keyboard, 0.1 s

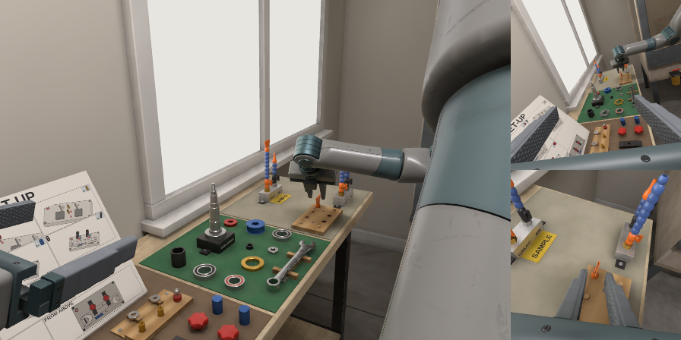R 189 453 1125, 21 73 65, 95 0 -30, 30. L -208 196 387, 25 22 94, 94 19 -29, 128. Base. Camera 525, 0 31 95, 100 1 0

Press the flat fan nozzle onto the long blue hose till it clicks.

R> d2 f10 w7
